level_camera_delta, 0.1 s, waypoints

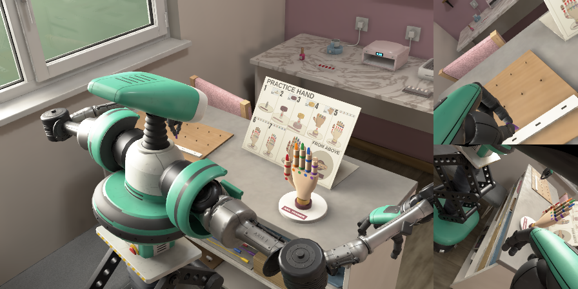R 362 862 884, 1 100 1, -70 0 71, 65, tips 15 7 124, 24 87 126, 7 87 125, -10 41 66, -21 39 60. L -209 952 1650, 0 100 0, -60 0 -80, 0, tips 15 -41 124, 16 -54 125, 6 -44 67, -10 -40 59, -21 -39 53. Base. Camera 1037, -3 52 85, 100 5 0

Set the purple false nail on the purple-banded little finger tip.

R500500500500499501499t500500500i500500500m500500500r500500499l500501499 L523485480500500500501t501491497i501508497m500500498r500499498l500499499 B500499500
